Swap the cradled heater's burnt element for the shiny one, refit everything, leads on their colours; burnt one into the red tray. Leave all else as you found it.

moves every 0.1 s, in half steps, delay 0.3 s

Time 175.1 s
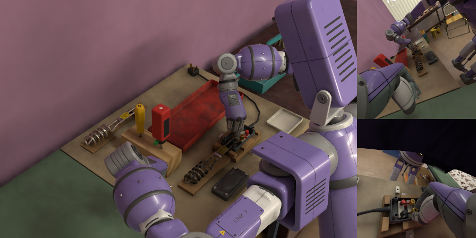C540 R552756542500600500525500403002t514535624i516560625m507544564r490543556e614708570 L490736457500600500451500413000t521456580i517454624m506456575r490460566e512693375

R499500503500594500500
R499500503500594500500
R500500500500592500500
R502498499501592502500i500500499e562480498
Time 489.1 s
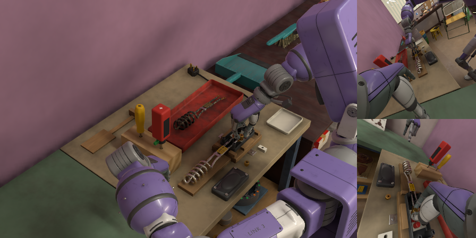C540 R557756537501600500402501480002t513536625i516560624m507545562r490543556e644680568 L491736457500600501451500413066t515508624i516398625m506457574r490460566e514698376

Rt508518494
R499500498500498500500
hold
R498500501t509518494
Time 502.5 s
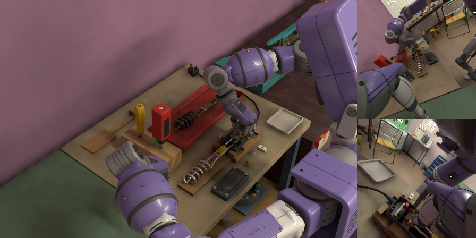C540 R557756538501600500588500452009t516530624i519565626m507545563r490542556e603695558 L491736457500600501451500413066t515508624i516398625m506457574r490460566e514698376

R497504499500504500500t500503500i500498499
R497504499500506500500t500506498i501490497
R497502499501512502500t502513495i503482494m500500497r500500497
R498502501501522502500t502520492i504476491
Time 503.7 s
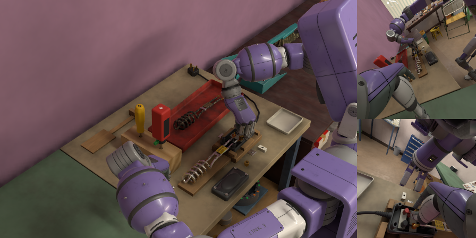C540 R558756538502600501549500413000t518539623i517561626m507544568r490540560e611696563 L491736457500600501451500413066t515508624i516398625m506457574r490460566e515697376

hold
Rm500501498r500501499
Rr500502499
hold
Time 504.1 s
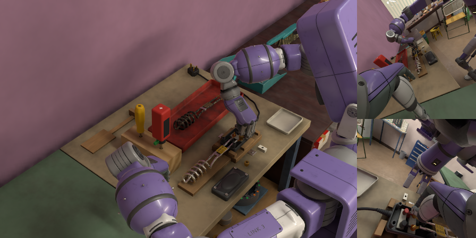C540 R559756538503600500562498421000t521549619i517558626m507544564r490541557e609696562 L491736457500600501451500413066t515508624i516398625m506457574r490460566e514698376

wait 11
R498500501500500500500
hold
hold
R496502501t496505499i503483493
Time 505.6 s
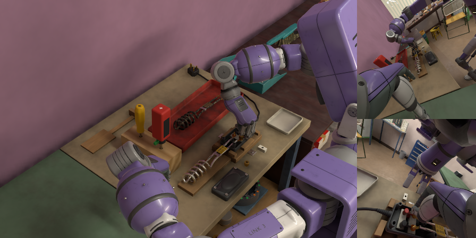C540 R559756538503600500562498421000t521549619i517558625m507545563r490543556e609696562 L491736457500600501451500413066t515508624i516398625m506457574r490460566e515697376

Rt496504498i502484493
Rt496504498i502485493
R500500500500500500500
Rt496503498i502488495
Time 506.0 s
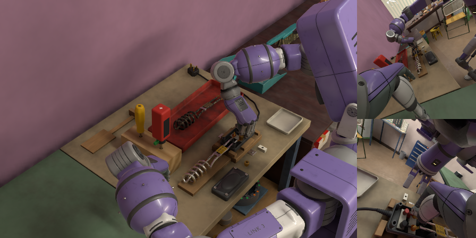C540 R559756538503600500562498422000t521548619i518554624m507545563r490543556e609696562 L491736457500600501451500413066t515508624i516398625m506457574r490460566e514697376

Rt496503497
Rt496503497i501489495
Rt497502497i502490495
Rt496496500i501497499m500500502r500499503
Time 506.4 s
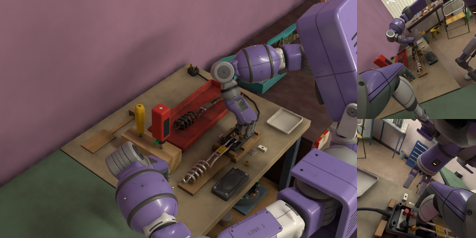C540 R559756538503600500562498422000t522547619i517553624m507545563r490543556e609696562 L491736457500600501451500413066t515508624i516398625m506457574r490460566e515698376

Rt495485503i498509502m500499507r500499505
Rt495479505i497517504r500497509
Rt495479505
Rt495484504m500500502r500499505
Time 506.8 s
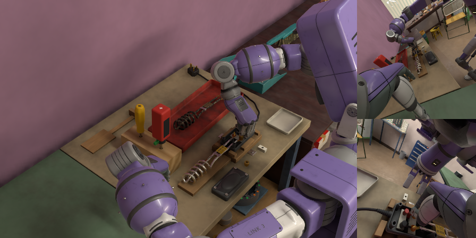C540 R559756538503600500562498422000t521544618i517552624m507545564r490543557e609696562 L491736457500600501451500413066t515508624i516398625m506457574r490460566e515698376

Rt498496501m499500502
R500500500t500502501r500500501
Rt500504500i500501500m500500502
Rt500504500m500500502
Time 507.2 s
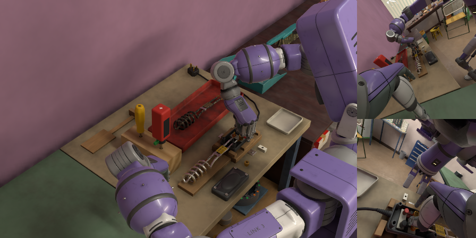C540 R559756538503600500562498422019t515523623i514569628m507544570r490540565e609696562 L491736457500600501451500413066t515508624i516398625m506457574r490460566e515698376

Rm500500502
Rt500502501
Rm500500501
hold
hold
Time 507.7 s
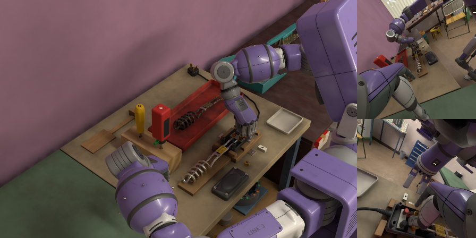C540 R559756538503600500562498422015t515527623i514570628m506544573r490540566e609696562 L491736457500600501451500413066t515508624i516398625m506457574r490460566e515698376

hold
R491500501501500502500t500501500
R484502501501502502500
R484502499501502502500
R488502501501504502500
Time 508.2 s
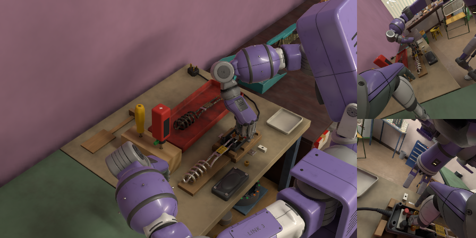C540 R559756538503600500562498421014t515528624i514570628m506544574r490540566e609696562 L491736457500600501451500413066t515508624i516398625m506457574r490460566e515698376

R493500500501516504500t498499500i500499499
R494500499501532504500t497498500i500497498
R497500499501554504500t496497500i500495498m500499501e545498520
R498502501499572503500t496497500i500496498
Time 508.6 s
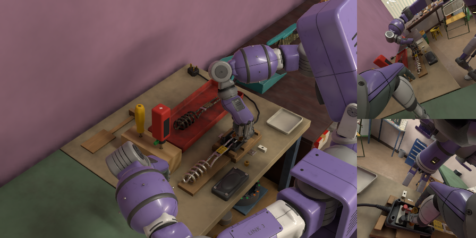C540 R556756538502600500559499420012t518531624i514571628m506544574r490540566e608696561 L491736457500600501451500413066t515508624i516398625m506457574r490460566e514697376

R499502503501580502500i500493498e568498524
R497500502499576503500t500500501i500490498
R492500503499550503500t501501500i500487497
R487500506499522503500i499485496
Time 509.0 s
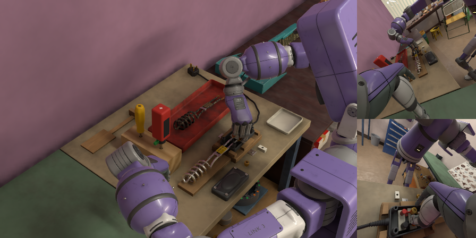C540 R556756538500600501521501402015t514528624i515573626m506543575r490540566e617696565 L491736457500600501451500413066t515508624i516398625m506457574r490460566e515697376

Ri499483496
Ri499482495
R487498509i499481495
Ri499480494
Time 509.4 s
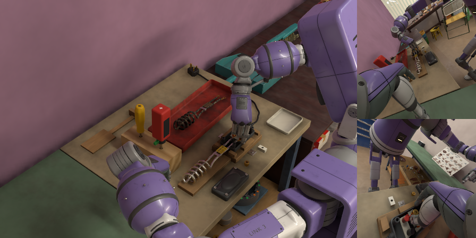C540 R557756537501600500493500400013t515529624i518571626m506543575r490540566e626696568 L491736457500600501451500413066t515508624i516398625m506457574r490460566e515698376

Ri499479494
Ri499478494
Rt501501500i500477493
R485500513i501476493
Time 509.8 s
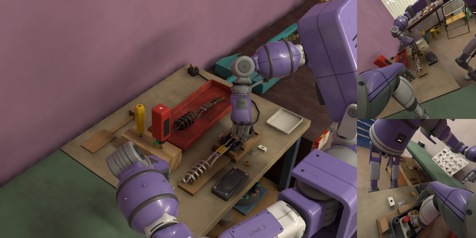C540 R557756536501600500494500400013t514529624i517570626m506543575r490540566e626697568 L491736457500600501451500413066t515508624i516398625m506457574r490460566e515698376

R485500513i501476493
R488500508t501502500i501475492
R491498501i502475492
R491496504t501504500i503475492
R490494507i503477492e500488500
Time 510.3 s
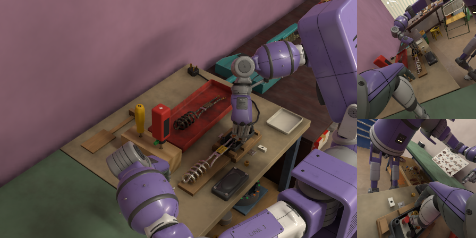C540 R558756536501600499494499400013t515528624i516569626m506543575r490540566e626697568 L491736457500600501451500413066t515508624i516398625m506457574r490460566e515698376

R490492510t500508499
R489492512t500509499
R487496516t500510498
R485500520t499510498
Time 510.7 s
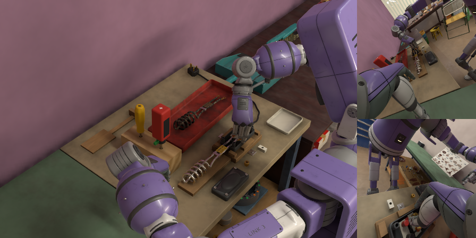C540 R558755535501600500493500400015t515524625i515564626m506543575r490540566e626696568 L491736457500600501451500413066t515508624i516398625m506457574r490460566e514698376

R482506520t499510498
R483510517t498508498
R483512517t498507498
R483514517i503479492
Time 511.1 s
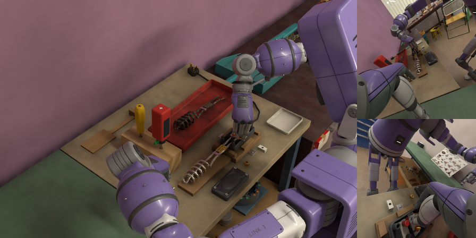C540 R558754535501600499493499400011t517528625i515564625m506543575r490540566e626695568 L491736457500600501451500413066t515508624i516398625m506457574r490460566e514698376

Rt497507498i503479492
R480508516t497506498i503479492
Rt496506498
Rt496505498
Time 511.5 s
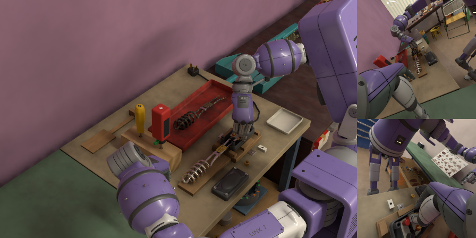C540 R558755536501600499494499400009t517530625i515564626m506543575r490540566e626696568 L491736457499600501451500413066t515508624i516398625m506457574r490460566e514698376

Rt495505498
R486502507
R491500501
R493500500t495506498
R494500502t494507498
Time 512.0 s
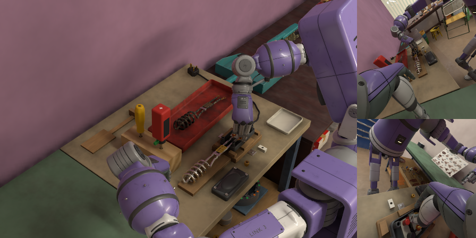C540 R558755536501600499494499400009t517530624i515565626m506543575r490540566e626696568 L491736457499600501451500413066t515508624i516398625m506457574r490460566e514698376

R493498505i502484493
R493498505t495509498i501486494
R493496505t496510498i501488495
R493492505i500490496
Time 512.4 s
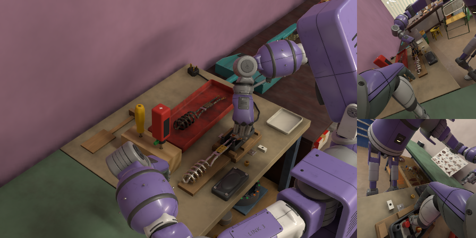C540 R558755535500600500492500400009t516527624i516559624m506543575r490540566e627695568 L491736457500600501451500413066t515508624i516398625m506457574r490460566e514698376

R492488503t497511498i500492497
R492488503i499494498
R494490502i498496499
R494492502t497508498i497498500
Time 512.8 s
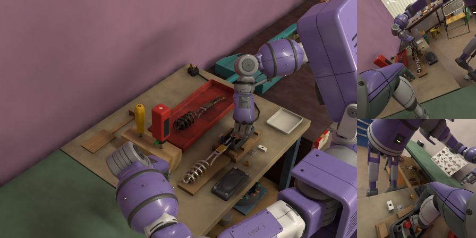C540 R558753535500600500492500400007t514527624i516556623m506543575r490540566e628695569 L491736457500600501451500413066t515508624i516398625m506457574r490460566e514698376

Rt497506498i497500500
Ri496502500
Rt497504499i496503501
Rt497503499i495505501
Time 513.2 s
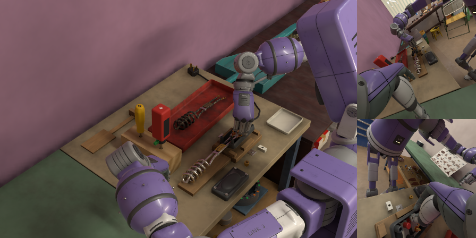C540 R558751535500600500491500400002t515532624i516555623m506543575r490540566e628694568 L491736457500600501451500413066t515508624i516398625m506457574r490460566e514698376

Rt497502499i495505501
R498500497t497501499i498505501
R501502497i499504501
R501504497t497500499i500503500
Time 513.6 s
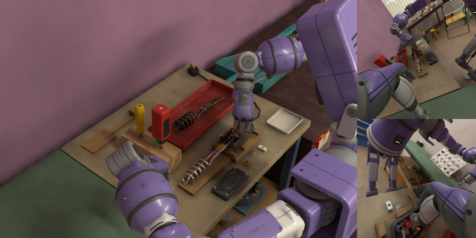C540 R558751536500600501491500400003t515533624i516560625m506543575r490540566e628694568 L491736457500600501451500413066t515508624i516398625m506457574r490460566e514698376

R501504497t497500500
R501504497t497500500
R502504499t497499500
R502504499t497499500
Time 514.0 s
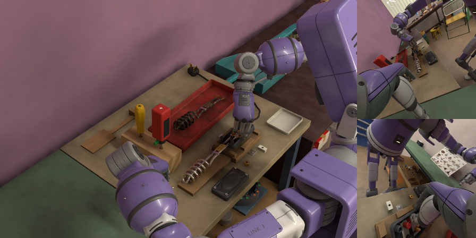C540 R558752535499600501491501400007t515532623i515564625m506543575r490540566e628694569 L491736457500600501451500413066t515508624i516398625m506457574r490460566e514698376

R502504499
R502504499e497494499
R502504499t498499500
hold
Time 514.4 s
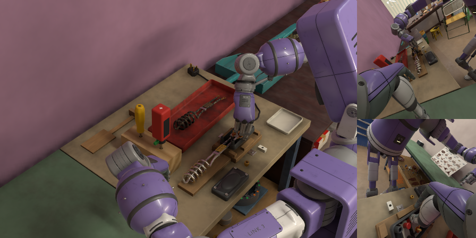C540 R559753535499600501491500400008t514531624i515564625m506543575r490540566e629695569 L491736457500600501451500413066t515508624i516398625m506457574r490460566e514698376

R500504500t498499500
R502506499t498499501
Rt498498501
R500502500
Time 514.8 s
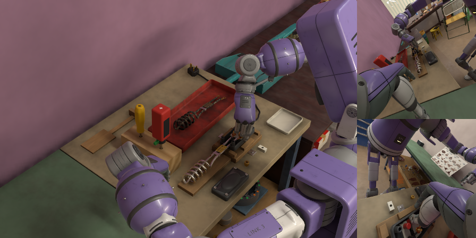C540 R559753535499600501491500400009t514530624i515564625m506543575r490540566e629694569 L491736457500600501451500413066t515508624i516398625m506457574r490460566e514698376

Rt499499500
hold
hold
R503498501
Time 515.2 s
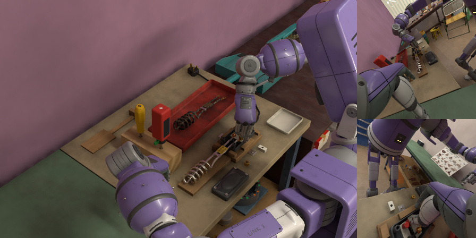C540 R559754535499600501491500400011t514528625i515564625m506543575r490540566e629694569 L491736457500600501451500413066t515508624i516398625m506457574r490460566e514698376

R504494499
R504488499t501501499
R501486502500502500500t501501500
R493492507500512500500
R485498510500522500500t501500500
R485502513499528498500
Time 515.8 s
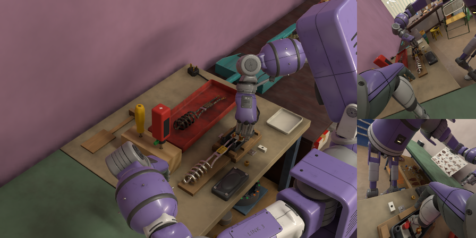C540 R560753535499600501491500400010t514528625i515564625m506543575r490540566e630694569 L491736457500600501451500413066t515508624i516398625m506457574r490460566e514698376

R487502514499528498500
R494502509499518498500
hold
hold
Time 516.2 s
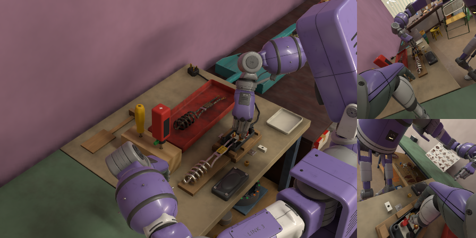C540 R558752537499600500478500403010t515529624i515564625m506543575r490540566e631694569 L491736457500600501451500413066t515508624i516398625m506457574r490460566e514698376

R500508500
R500514500
R500514500e497500499
R500512500
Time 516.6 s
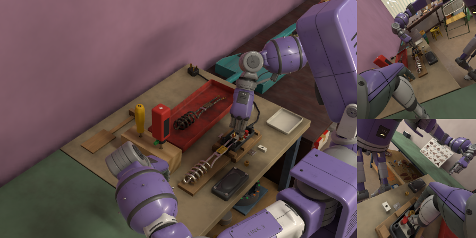C540 R557752538500600500470500405010t515529624i515564625m506543575r490540566e632694569 L491736457500600501451500413066t515508624i516398625m506457574r490460566e514698376

R498510501
R500510500
R500504500
hold
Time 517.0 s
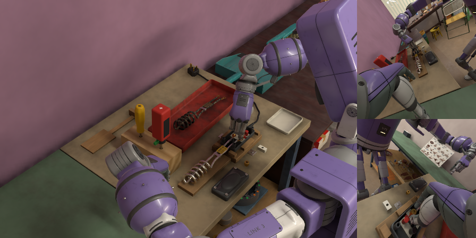C540 R557755538500600500470500405010t515529624i515564625m506543575r490540566e632694569 L491736457500600501451500413066t515508624i516398625m506457574r490460566e515698376

hold
Rt500505500i500496500
R500500500500502500500
hold
Rt500504500i500498500
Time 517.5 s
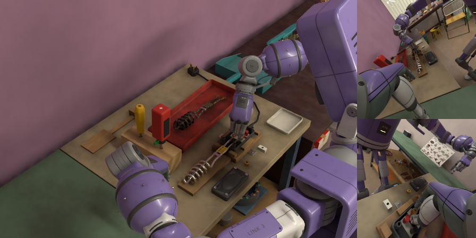C540 R557756538500600500470500405010t515529624i515564625m506543575r490540566e632695569 L491736457500600501451500413066t515508624i516398625m506457574r490460566e515698376

R501500502500502500500t500502500i500501500
Rt500507498i501492498m500500499r500500499
R500500500500506500500t502515495i503483494m500500497r500500497
R500500500500510500500t502521492i504476491
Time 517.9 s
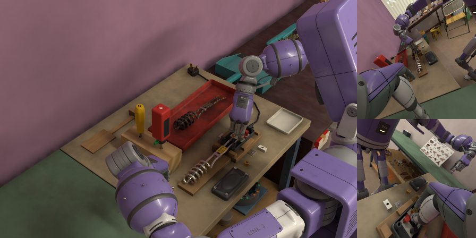C540 R557756538500600500469500405004t515533625i515562626m506543575r490540566e632695569 L491736457500600501451500413066t515508624i516398625m506457574r490460566e515698376

R500500500500518500500t502520492i504478491m500500497r500500497
R500500500500528500500t502521492i504478491m500500497r500500497
R500498500500536500500m500500497
R500498500500542500500m500500497r500500497e530484501
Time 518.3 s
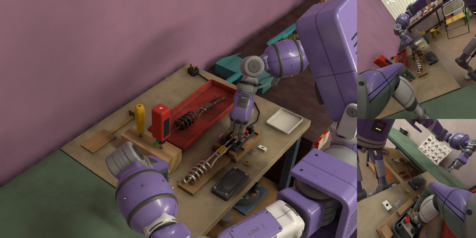C540 R557756538500600500463500407001t515535624i516560625m506543572r490540563e633695569 L491736457500600501451500413066t515508624i516398625m506457574r490460566e515698376

R500500500501544502500m500500497r500500497
R500500500501544502500
R498498501500544500500t505522491m500500497r500501498
R498500501500546500500e520478498
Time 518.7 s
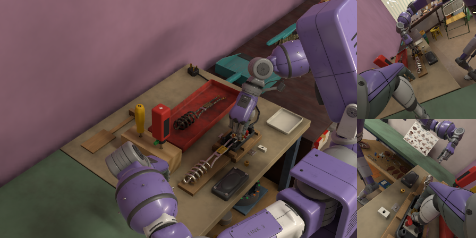C540 R557756538500600500439500421001t513535624i516559625m507544569r490540560e639693570 L491736457500600501451500413066t515508624i516398625m506457574r490460566e514698376

R500500500500544500500m500500497r500501499
R500500500500544500500e512474496
R500500500499544498500t505522491m500501498r500501499
R500500500500544500500
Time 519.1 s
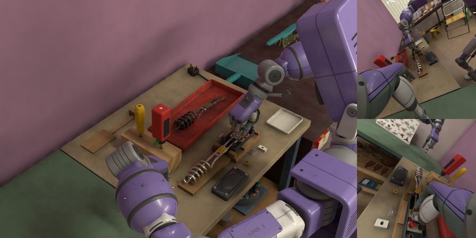C540 R557756538500600501417500445001t514535624i516559625m507544565r490541557e645689570 L491736457500600501451500413066t515508624i516398625m506457574r490460566e514698376

R500500500500544500500
R500500500500542500500e496494498
R498500501500528500500
hold
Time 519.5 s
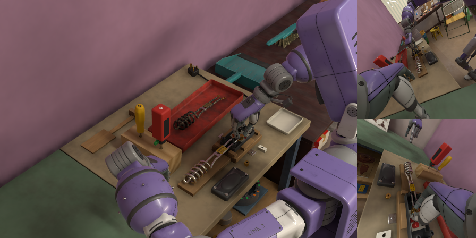C540 R557756538500600501403500475001t514535624i516559625m507545563r490542556e646685569 L491736457500600501451500413066t515508624i516398625m506457574r490460566e515697376

hold
hold
Rt506526489i504476489r499501500
Rt507533484i506470484
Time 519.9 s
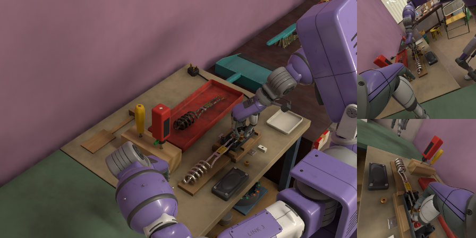C540 R557756538500600501400500491001t514535624i516559625m507545563r490542556e646684569 L491736457500600501451500413066t515508624i516398625m506457574r490460566e514698376

Rt507534483i506469483
R500500500500504500500t507535482i506468483
R500500500500516500500r500500499
R500500500500528500500
R500500500500534500500
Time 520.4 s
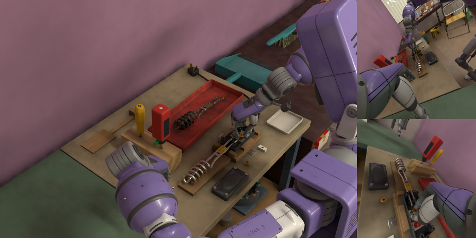C540 R557756538500600501400500490001t515535624i516558625m507545563r489543556e646684569 L491736457500600501451500413066t515508624i516398625m506457574r490460566e514698376

R500500500500536500500
R498500501500536500500
R498500501500532500500
R499500503500520500500t511534482
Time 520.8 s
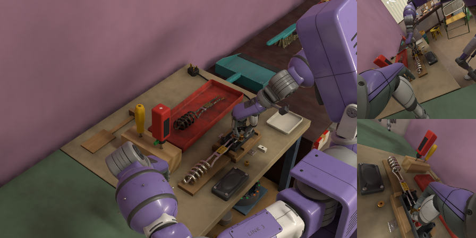C540 R557756538500600500400500508001t514536624i516559625m507545563r489543555e645686569 L491736457500600501451500413066t515508624i516398625m506457574r490460566e514698376

R499500503
hold
hold
Rt506518493i502483493
